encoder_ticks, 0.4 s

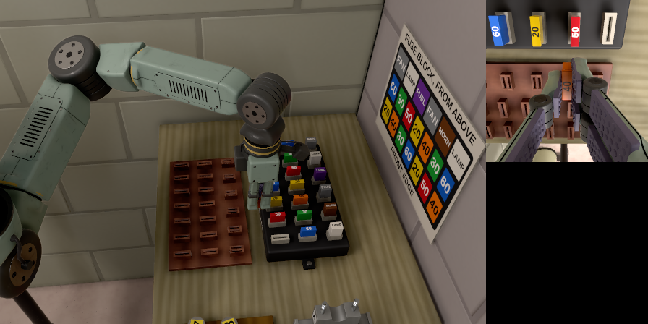R joints -73 112 80 103 66 95 -34, 673 135 121, -1 0 -100, 1 -100 0, 8. Torso joints 585. Base. Camera 587 -424 823, 7 68 -73, 100 -9 1
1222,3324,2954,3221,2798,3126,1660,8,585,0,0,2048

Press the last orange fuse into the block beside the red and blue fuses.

1331,3297,2974,3173,2833,3129,1606,0,584,0,0,2048
